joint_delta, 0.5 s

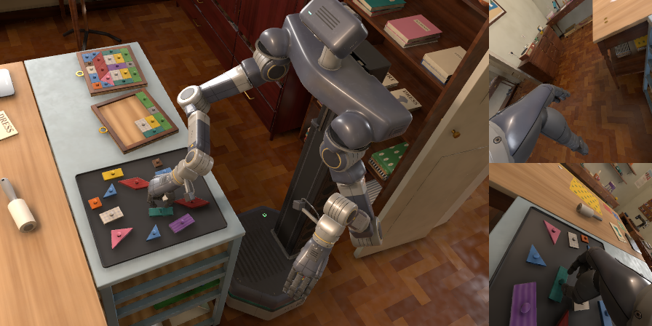R joints 9 58 -78 79 19 -93 86, 546 -18 51, 0 0 -100, 92 -38 0, 11, tips 15 29 124, 15 65 125, 6 43 74, -10 40 66, -21 39 59. L joints 106 38 -61 132 40 -104 17, 310 421 170, 0 0 -100, -87 -50 0, 96, tips 15 12 123, 21 -106 124, 4 -106 125, -13 -107 122, -28 -104 102. Torso joints 616. Base. Camera 848 786 1296, -39 -52 -75, -88 46 14

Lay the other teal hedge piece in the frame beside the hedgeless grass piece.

R499487493491489514505501t499501500i499500500m500500500r500500500l499500499 B500500500
